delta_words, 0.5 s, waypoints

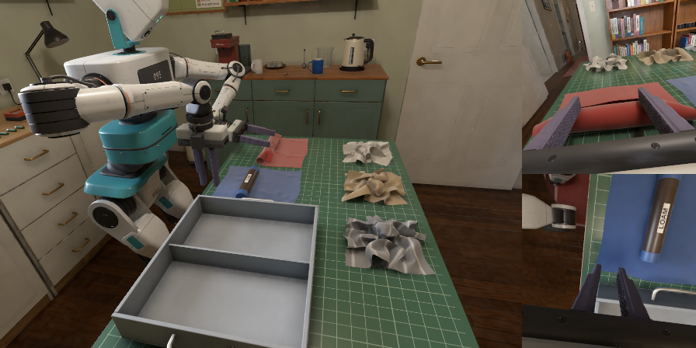R -170 425 711, 0 100 0, 97 0 -23, 28. L 12 455 1076, 96 19 -22, -22 -1 -98, 100. Base. Camera 508, -3 50 87, 100 5 0

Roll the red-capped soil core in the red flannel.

L right 6 down 1 near 1 tipaway 0
